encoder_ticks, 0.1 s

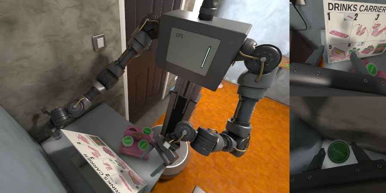R joints 42 17 -23 39 19 -64 57, 684 -503 856, 25 -55 -80, -91 -43 0, 72. L joints 19 16 -29 118 -50 -72 67, 533 90 994, 69 -28 -67, -38 -93 0, 72. Torso joints 872. Base. Camera 732 178 1581, -60 -41 -69, -60 80 6
2525,2239,1783,2494,2264,1319,2697,72,2264,2229,1720,3392,1483,1225,2807,72,872,0,0,2048

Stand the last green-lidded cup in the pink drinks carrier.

2527,2237,1784,2483,2261,1328,2700,68,2264,2229,1720,3392,1484,1225,2807,72,872,0,0,2048
